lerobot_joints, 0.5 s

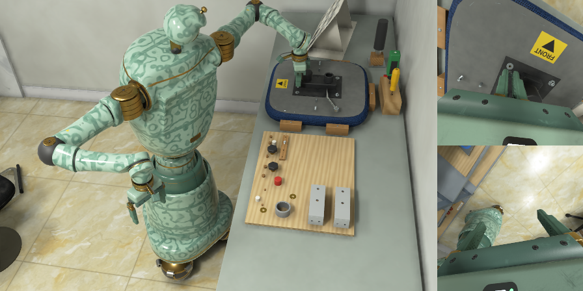R joints 105 93 -97 129 121 -106 70, 358 -407 110, -1 0 -100, 0 -100 0, 110. L joints 96 110 -88 126 121 -103 -89, 301 493 116, 0 0 -100, -67 74 0, 10. Torso joints 239. Base. Camera 1353 -1008 1367, -55 52 -66, 72 69 -6
{"right_j1.pos": 105.2, "right_j2.pos": 92.6, "right_j3.pos": -96.9, "right_j4.pos": 128.9, "right_j5.pos": 121.3, "right_j6.pos": -105.9, "right_j7.pos": 69.7, "right_grip.pos": 100, "left_j1.pos": 95.5, "left_j2.pos": 110.3, "left_j3.pos": -87.7, "left_j4.pos": 126.4, "left_j5.pos": 121.4, "left_j6.pos": -102.9, "left_j7.pos": -89.3, "left_grip.pos": 9, "t1.pos": 239.2, "forward.pos": 0.0, "left.pos": 0.0, "turn_left.pos": 0.0}

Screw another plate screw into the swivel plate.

{"right_j1.pos": 105.3, "right_j2.pos": 92.4, "right_j3.pos": -96.9, "right_j4.pos": 128.9, "right_j5.pos": 121.3, "right_j6.pos": -105.9, "right_j7.pos": 69.9, "right_grip.pos": 100, "left_j1.pos": 94.5, "left_j2.pos": 109.4, "left_j3.pos": -93.0, "left_j4.pos": 126.3, "left_j5.pos": 114.2, "left_j6.pos": -95.6, "left_j7.pos": -91.5, "left_grip.pos": 7, "t1.pos": 239.2, "forward.pos": 0.0, "left.pos": -0.2, "turn_left.pos": 0.0}
